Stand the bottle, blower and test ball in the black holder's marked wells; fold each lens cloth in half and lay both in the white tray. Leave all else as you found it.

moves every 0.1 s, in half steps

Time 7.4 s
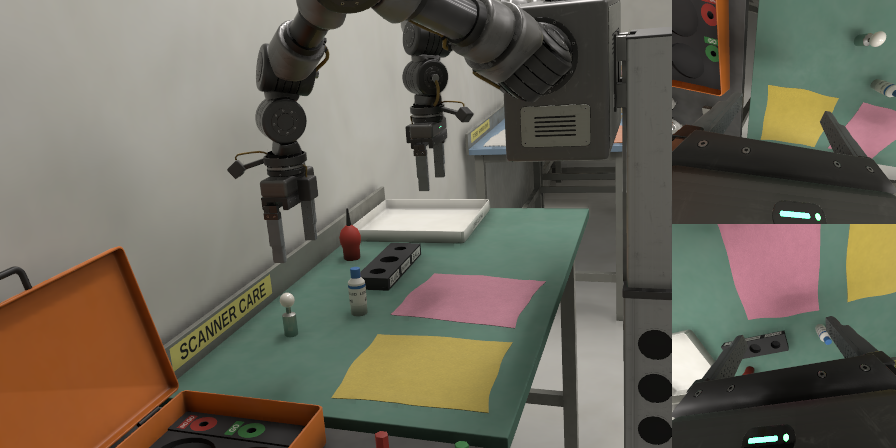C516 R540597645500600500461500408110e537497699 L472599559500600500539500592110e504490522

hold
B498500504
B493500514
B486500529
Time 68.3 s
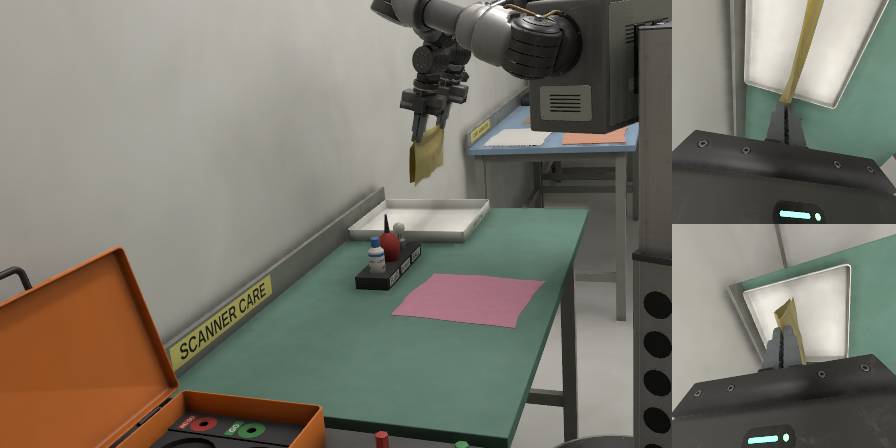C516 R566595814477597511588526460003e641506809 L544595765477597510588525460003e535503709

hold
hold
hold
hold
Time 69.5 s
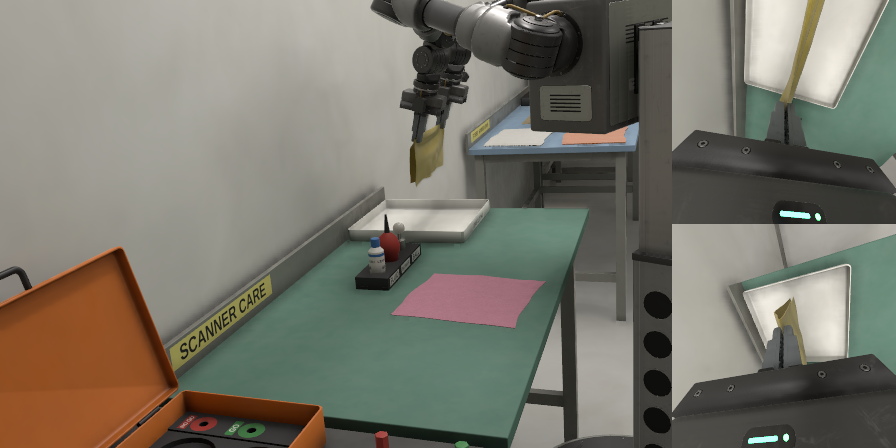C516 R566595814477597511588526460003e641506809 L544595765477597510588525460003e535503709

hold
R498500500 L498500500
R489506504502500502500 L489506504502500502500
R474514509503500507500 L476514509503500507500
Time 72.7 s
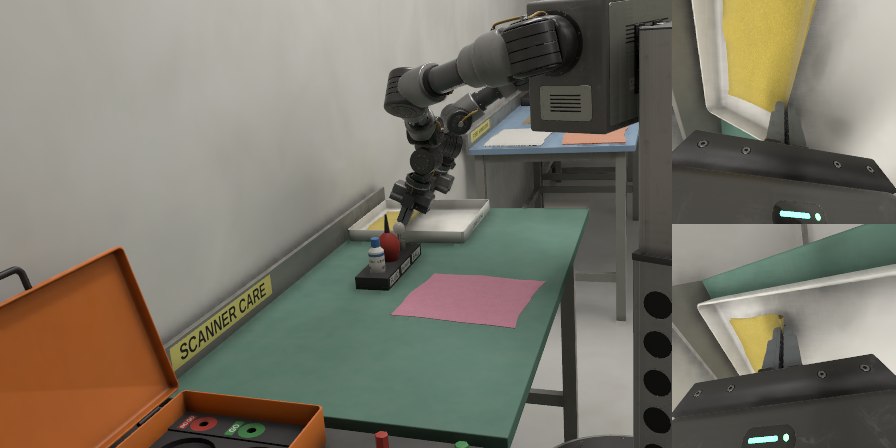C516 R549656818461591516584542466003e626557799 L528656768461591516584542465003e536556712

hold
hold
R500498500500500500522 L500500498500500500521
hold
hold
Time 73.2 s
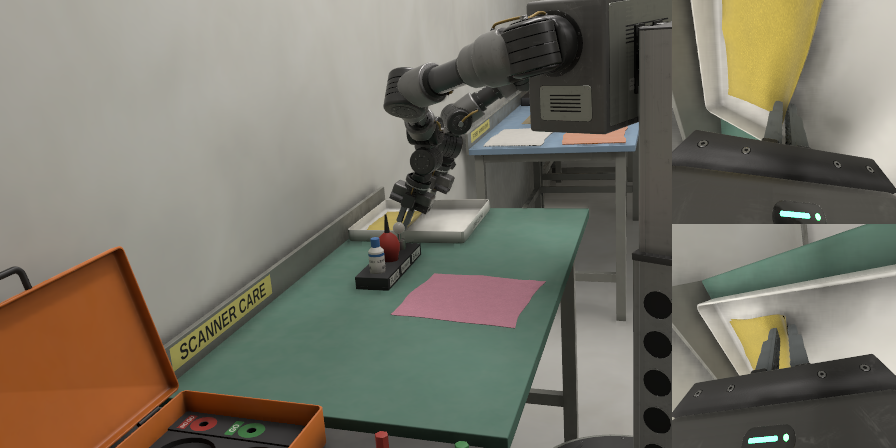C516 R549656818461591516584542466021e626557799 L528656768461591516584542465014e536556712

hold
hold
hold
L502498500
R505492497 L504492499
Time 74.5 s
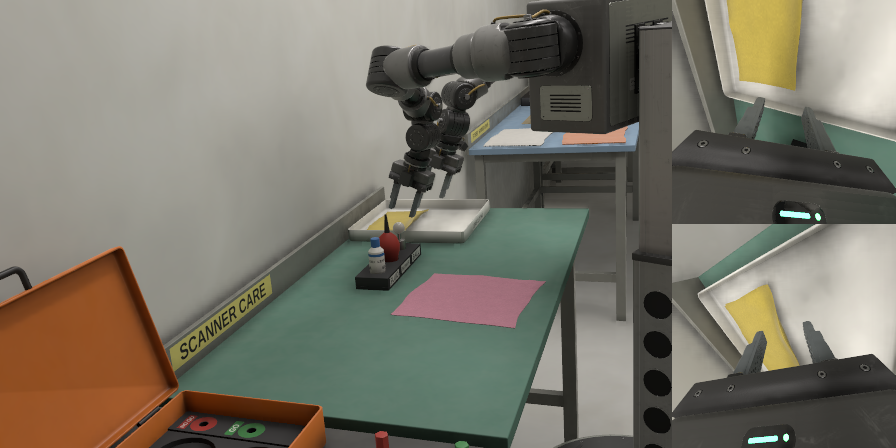C516 R557640803469594513579533449052e631545806 L530640760469594513579533448053e527542708

R523456403483534486500e473470484 L478456452483534486500
R525458403483536486500 L480458453483534486500
R525458403483536484500 L480456453483536486500
R527458404483536484500 L480456453485536484500
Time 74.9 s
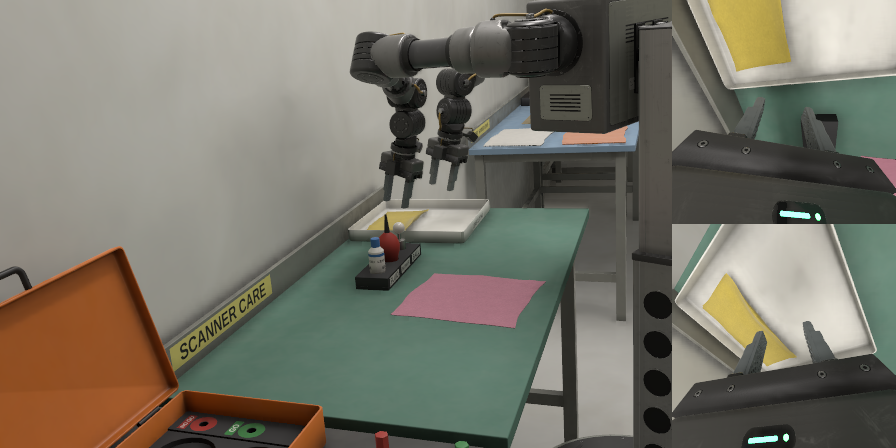C516 R562632785480598509567520428052e626540803 L525631750480598508567519428053e518533699

R525456403485536482500 L480456451487534483500
R526456401487536483500e459466464 L480458451487534483500e470456452
R523456403489534483500e452442459 L480458453487534485500
R524458409489534483500e455432455 L479458454489534485500e491472477
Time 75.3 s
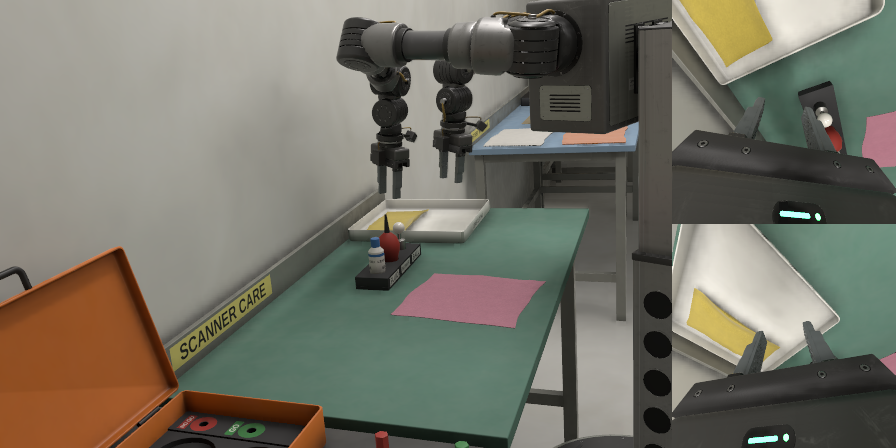C516 R566623766492600504550508414052e619533797 L521623741492600503549506413053e512525689

R523462421491530484500e460438456 L484462460491530486500e480470459
R519474441493524486500e473460465 L488472469494522489500e483480466
R511482459494516490500 L490480479498514491500e491482477
R507492479
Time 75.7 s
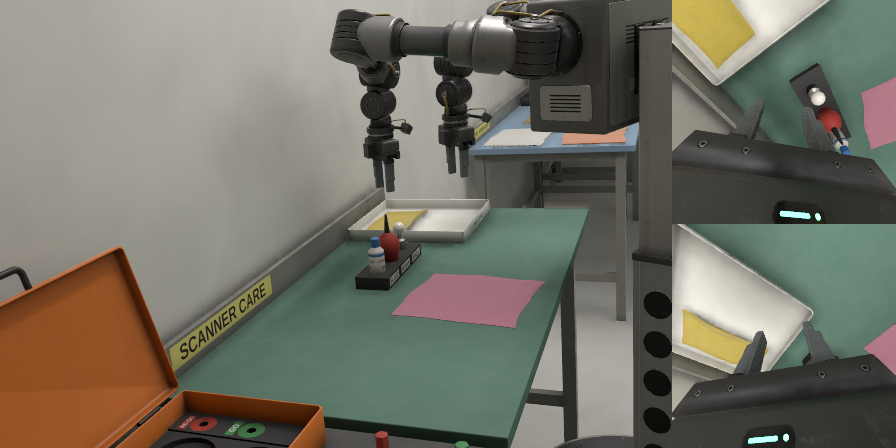C516 R569618755500600500537500407052e613525790 L519618735500600500537500407053e508520683

hold
hold
R500500500
hold
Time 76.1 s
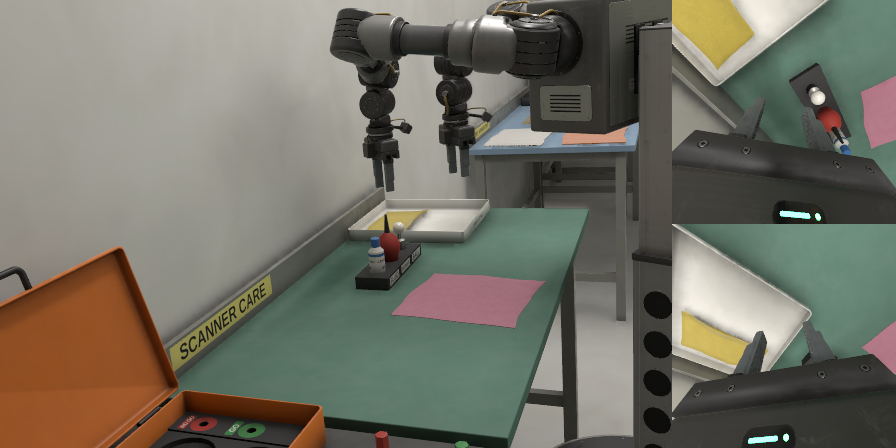C516 R570618755500600500537500407052e613525790 L519618735500600500537500407053e508520682

hold
hold
hold
R500502500
hold
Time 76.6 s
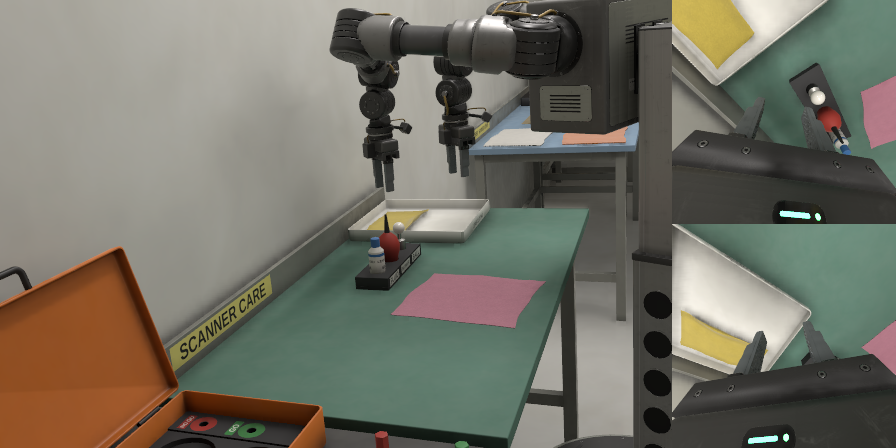C516 R570618755500600500537500407052e613525790 L519618735500600500537500407053e508520682

hold
hold
B499500503
B496500511
B491500524
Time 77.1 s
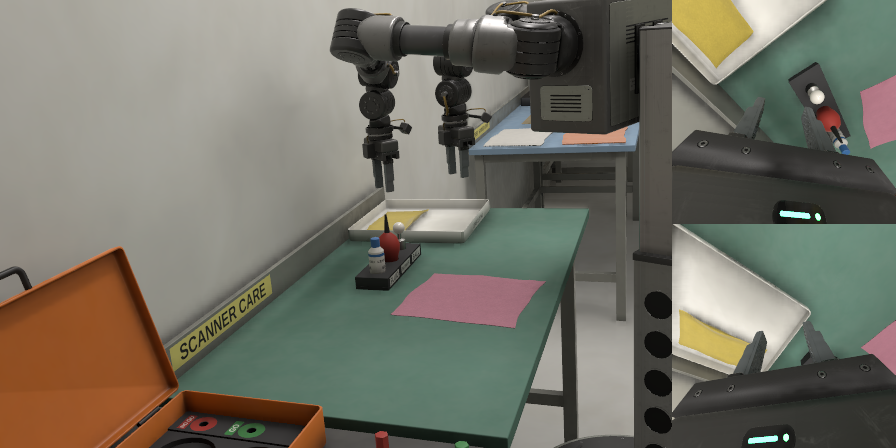C516 R569618754500600500538500407052e612525789 L519618734500600500538500407053e509520681

R501498496 L499498494 B485500538
R500496492 B481499551
B477499561
L501498494 B474498569
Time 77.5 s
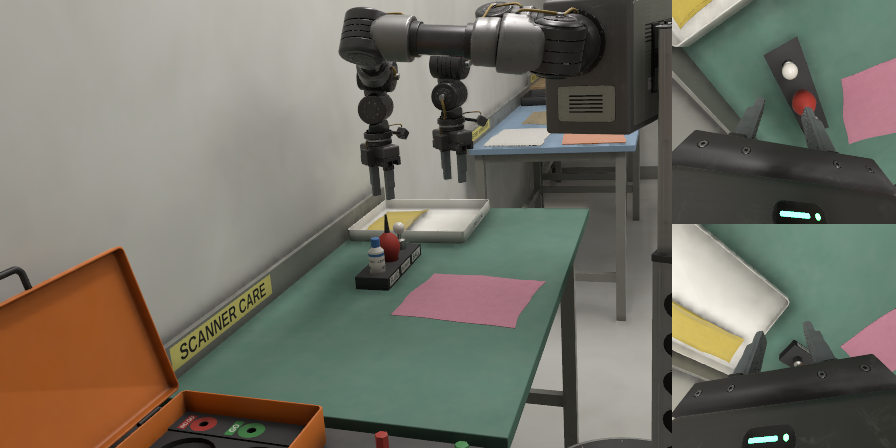C516 R564618737500600500550500413052e602525778 L517618710500600500550500413053e514519656

R500500498 B471498574
B470498579
L502498498 B469498581
B469498581
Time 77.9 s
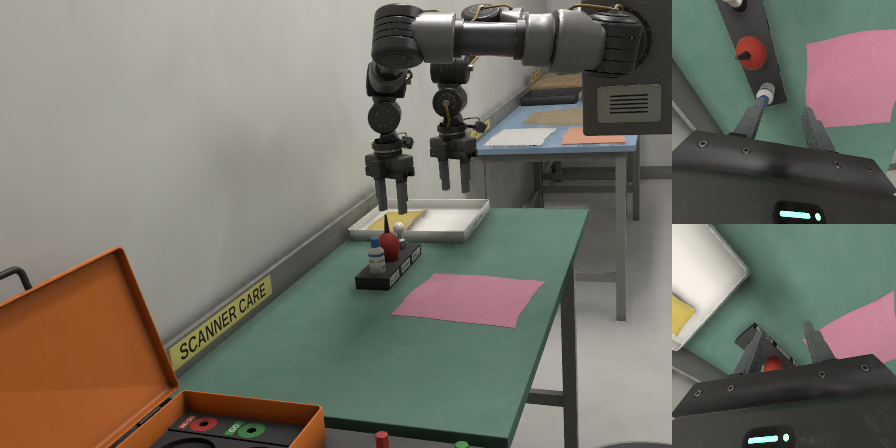C516 R561618708500600500567500426052e589525757 L521618672500600500567500426053e530520619

B470498579
B472498573
B474498567
B478499557
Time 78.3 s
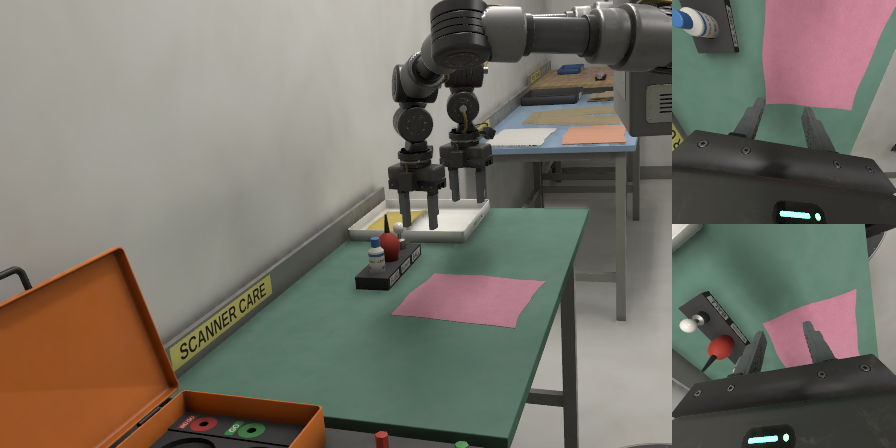C516 R564618681500600500582500442052e582525734 L533618636500600500582500442053e553520586

L499500506 B482499547
R499500504 B487499535
B491499522
R497502505 L497500503
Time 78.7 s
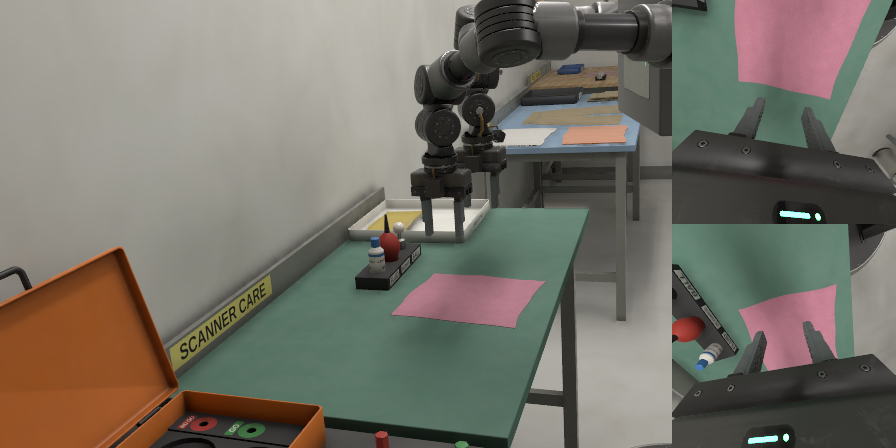C516 R569618667500600500587500451052e580525722 L542618620500600500587500451053e567520573

R499502506 L499500506
hold
R500500502
hold
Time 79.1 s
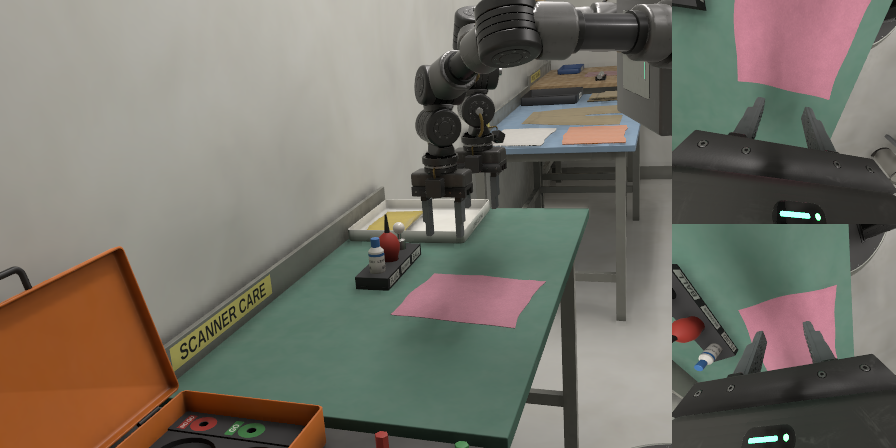C516 R568618668500600500587500451052e580525723 L542618621500600500587500451053e567520573

hold
hold
hold
hold
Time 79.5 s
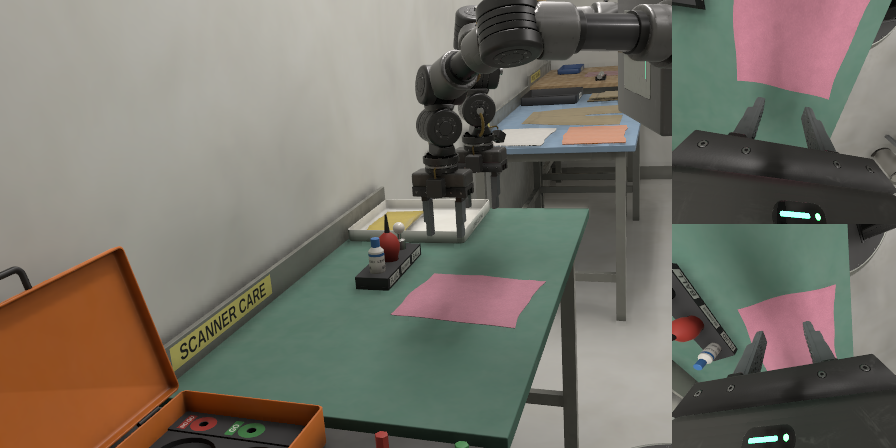C516 R569618668500600500587500451052e580525723 L542618621500600500587500451053e567520573

R500512500 L500512500 B500500500
R500528498 L500528498
R501554496 L501554494
R497574495500498500500 L499574494500498500500
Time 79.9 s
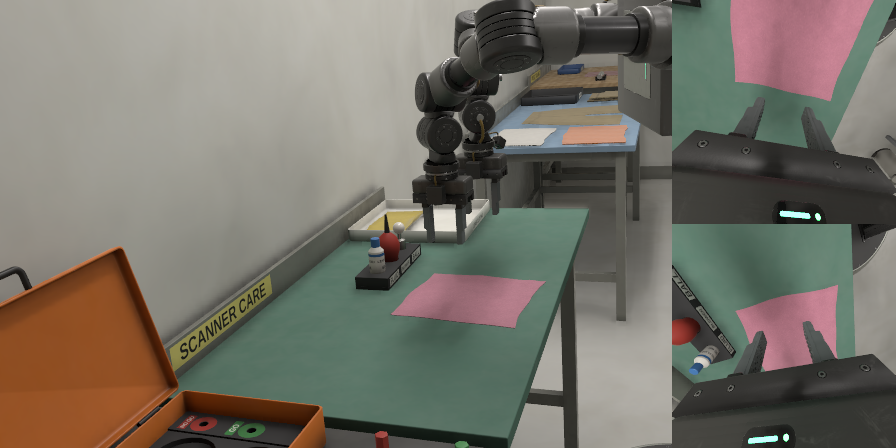C516 R569622668500600500587500451052e580529722 L542621621500600500587500451053e567523573

R497594495 L499594494
R497602493 L499602494
R499606494e506572475 L502604492e499570516
R499602494500498500500 L502602492500498500500e500570518
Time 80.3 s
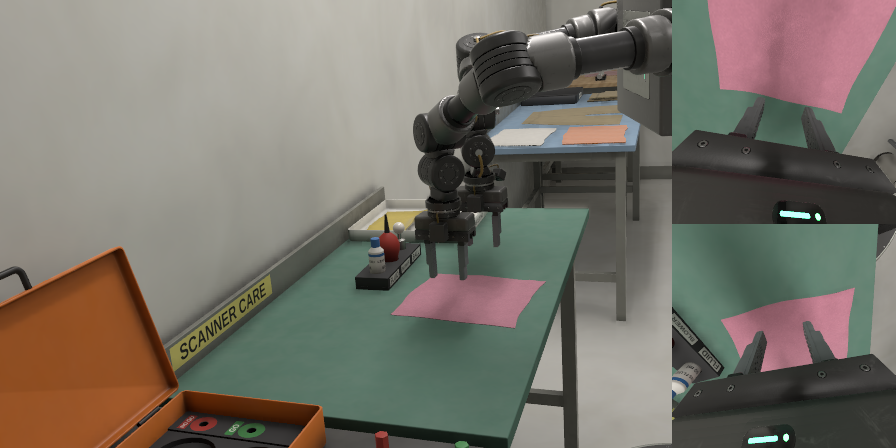C516 R568642666501600500588499452052e580543718 L542642619500600500588500452053e566537575

R499590496 L501590494e502562519
R499574496 L501576496
R498554498 L500554498
R500536500 L500536498
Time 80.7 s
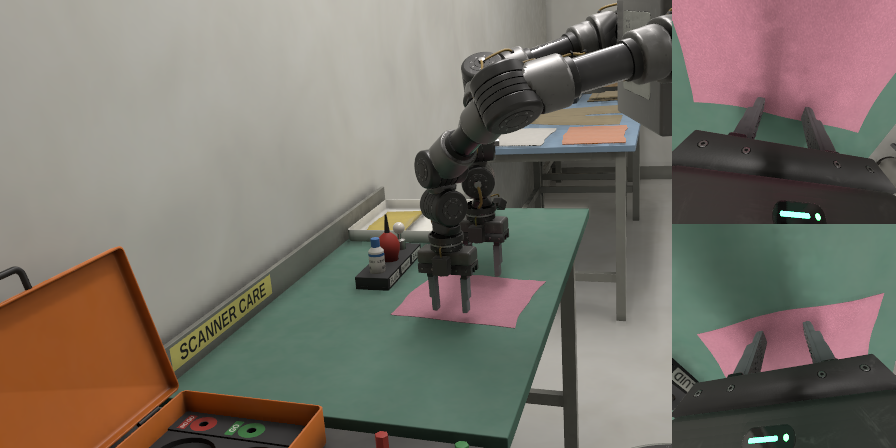C516 R568657665501600500588499453052e582553713 L542657618501600500588499453053e566548579

R500520500 L500520500
R500512500 L502512500
hold
L500506500500500500497
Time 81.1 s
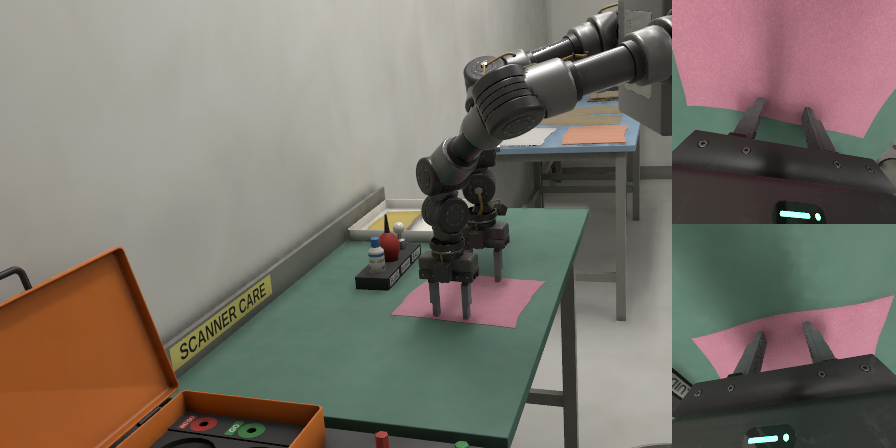C516 R568660665500600500588500453052e583555713 L542660618500600500588500453053e567550579

L500506500500500500490
L502506500500500500490
L500506500500500498508
hold
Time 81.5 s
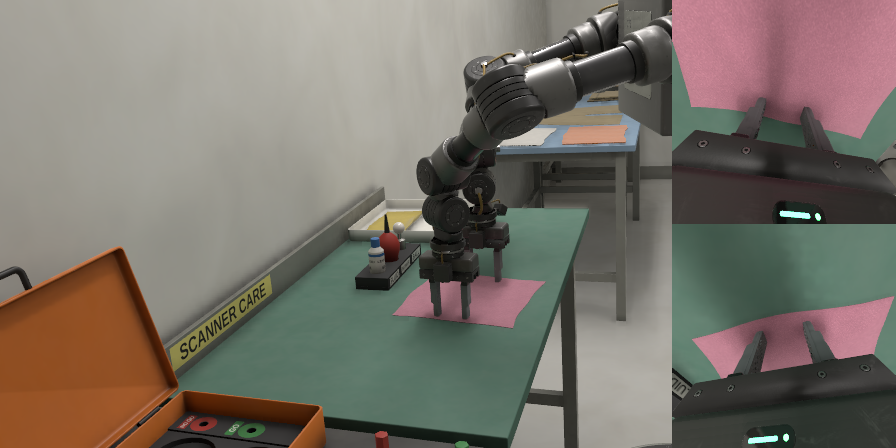C516 R568660665500600500588500453052e583555713 L542660618500600500588500453052e567550579

hold
L500506500
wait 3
R500506500500500500492 L500506500500500500492
hold
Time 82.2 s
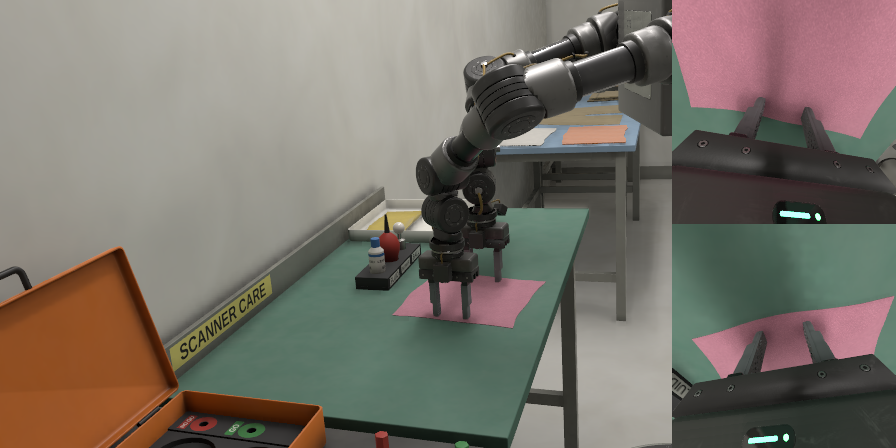C516 R568660665500600500588500453052e583555713 L542660618500600500588500453051e567550579

hold
L500506500500500498492
hold
L500506500500500500492
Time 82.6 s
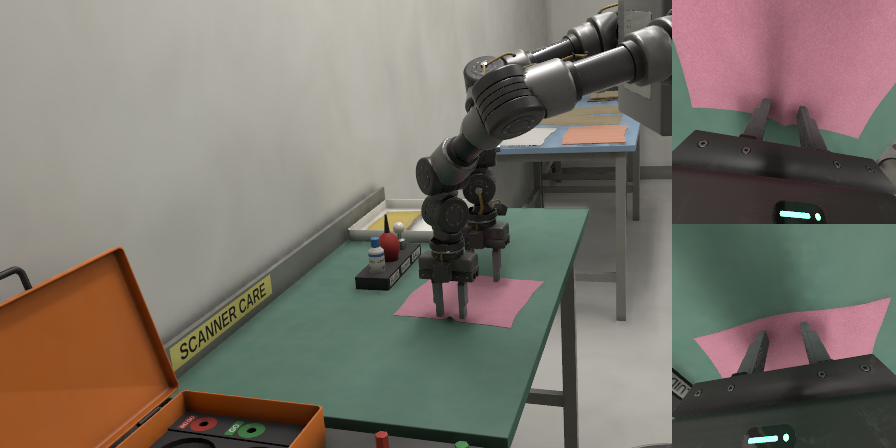C516 R568660665500600500588500453045e583555713 L542660618500600500588500453038e567550579

R500506500500500500492
L500506498500500500492
R500506500500500500492
L500506500500500498492
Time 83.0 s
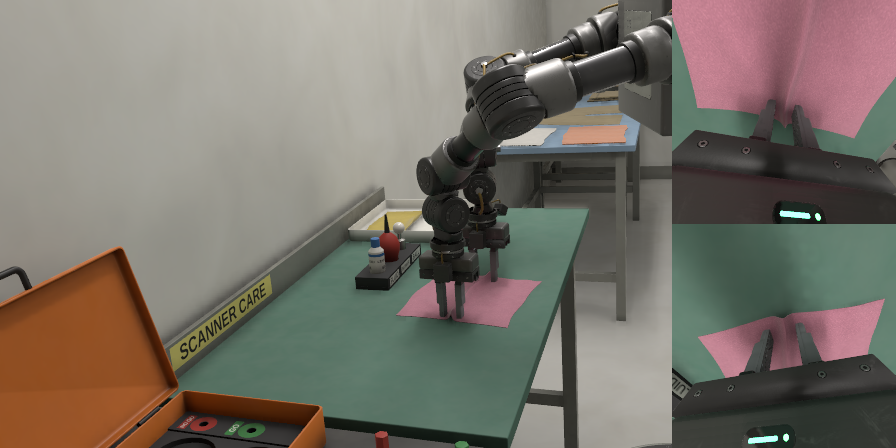C516 R568660665500600500588500453032e583555712 L542660618499600500588500453024e567550579

R500506502500500500492
L500506500500500500493
R498506502500500500492 L500506500500500500500
L500506498500500500495
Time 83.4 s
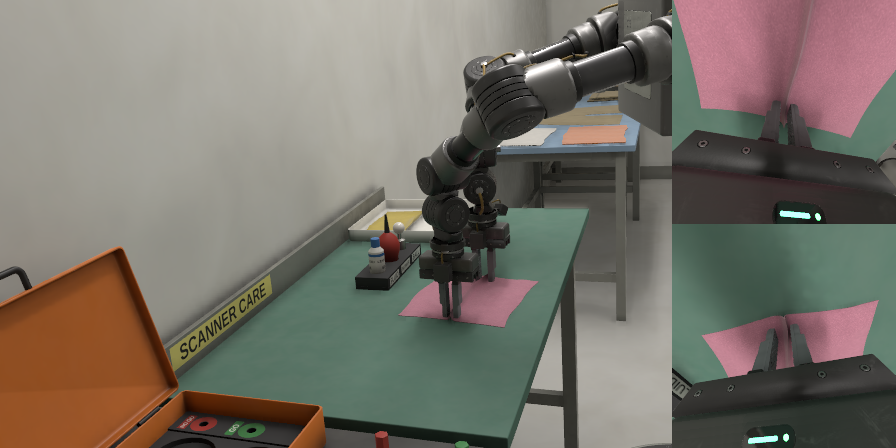C516 R568660665500600500588500453019e583555713 L542660618499600500588500453012e567550579

R500506502500500500492
L500506500500500498497
R500506502500500500496
hold
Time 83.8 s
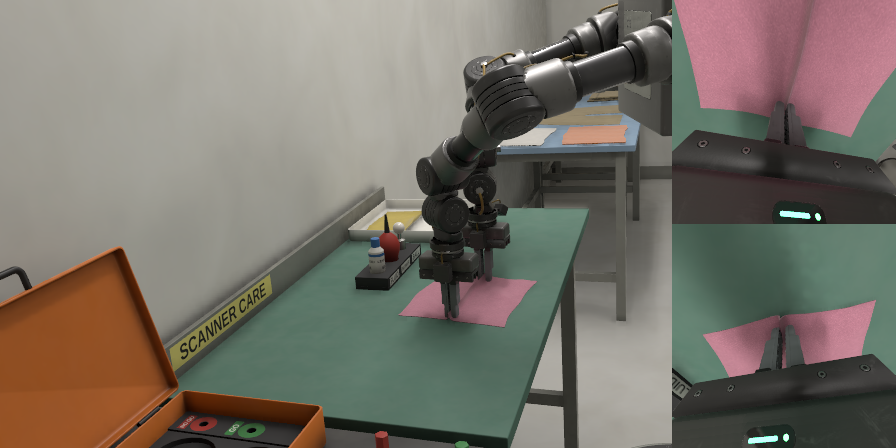C516 R568660665500600500588500453007e583555713 L542660618500600500588500453003e567550579

R498506502500500498497
hold
hold
hold
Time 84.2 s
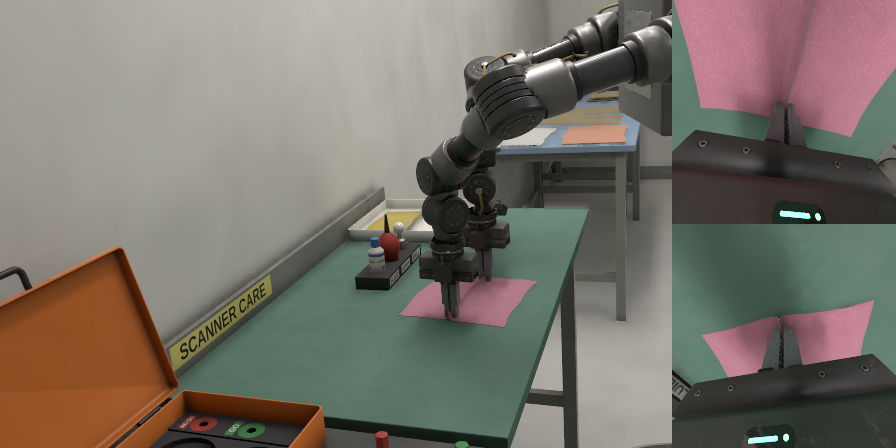C516 R568660665501600500588499453003e583555712 L542660618500600500588500453003e567550579

R497506503500502502497
hold
hold
hold
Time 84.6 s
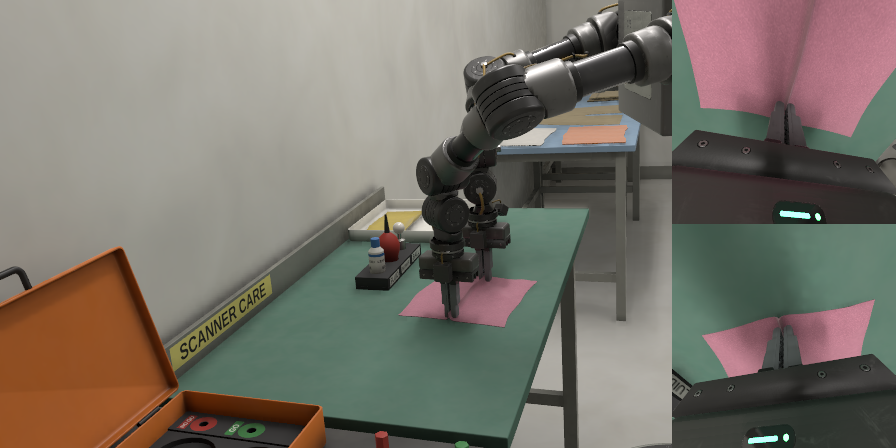C516 R568660665500600500588500453003e583555713 L542660618500600500588500453003e567550579

R497494503 L500492500
R497476503 L500476500
R498448502 L498448500
R500422500 L500422500
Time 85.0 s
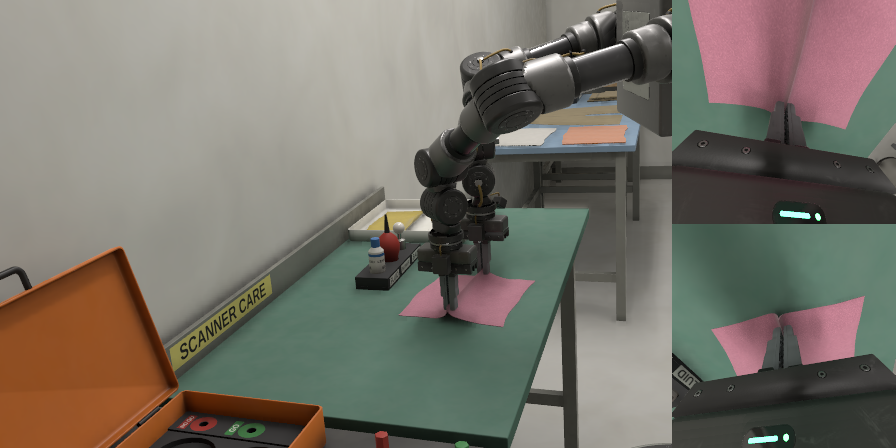C516 R567654665500600500588500453003e582552714 L542654618500600500588500453003e566547578

R502402500500498500500e487426513 L502402500e496426481
R500394502 L502394502500498500500e498420483
R488394508500494500500 L496394507500494502500
R479398514502488502500 L493396513499488504500
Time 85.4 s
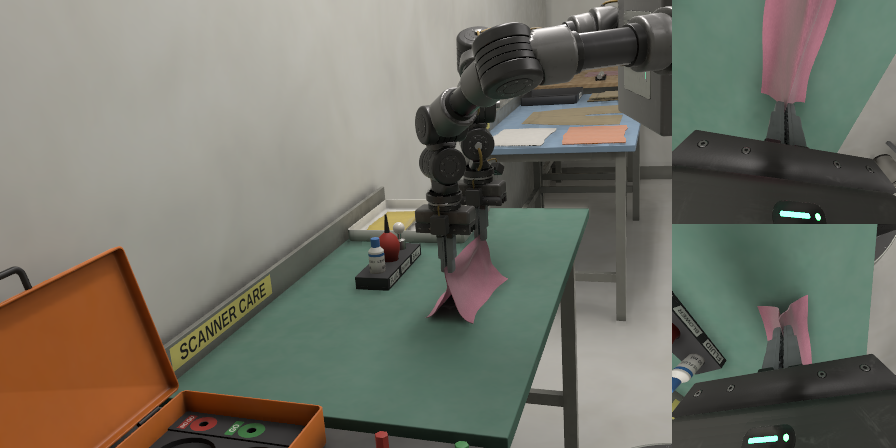C516 R566633666499600500589501455003e580538718 L542633619499600500589501455003e566532574

R469400522501482504500 L490400518499484504500
R463402527501478506500 L489402524501480506500
R459402530500476508500 L488402526501476506500
R457404529502476509500e511418525 L486404528500474508500e505438513
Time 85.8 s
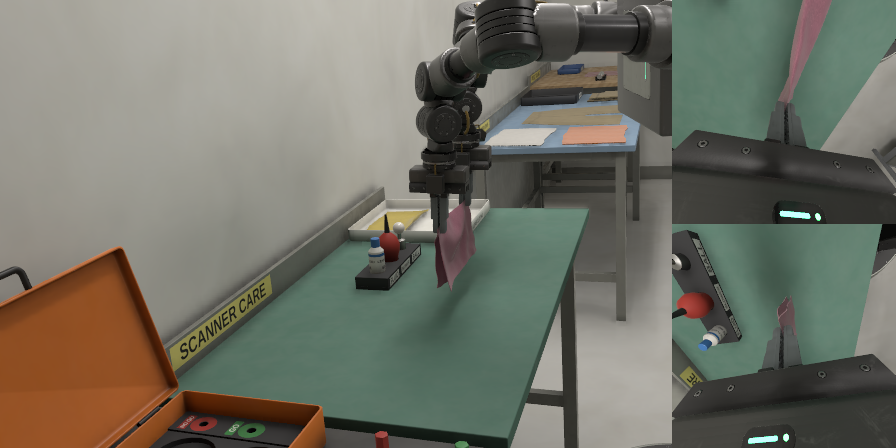C516 R559614671494600500595505469003e580523724 L539614623494600500595505468003e567520573

R455404529502476509500e513420523 L486406528500474508500e508436518
R452408530502476509500e516426522 L485410530500476508500
R447422537500474508500 L485422531500476508500
R437438544500474508500 L483438539500474508500e506456538
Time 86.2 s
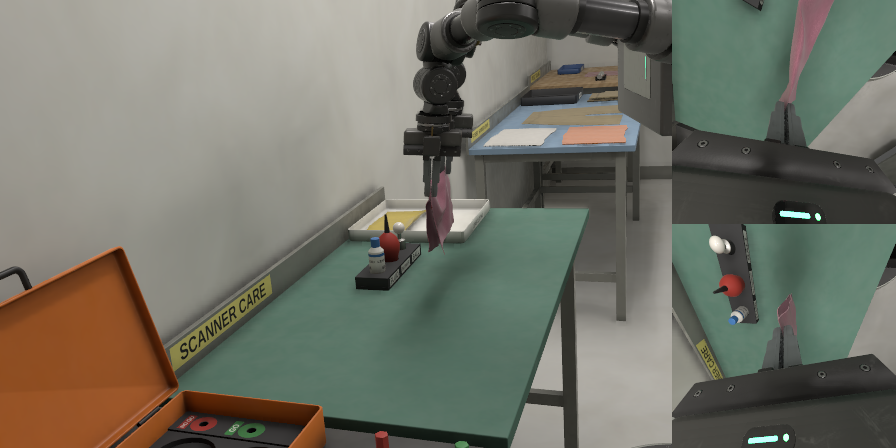C516 R549597678489599499598511485003e583508729 L537597629489599499598511485003e568509577

R427462552500474508500 L480460547500472508500e505460552
R416476557502474511500 L474476554500472510500
R411490562502472511500 L473488556502474511500
R406492563502472511500 L473494558502474511500
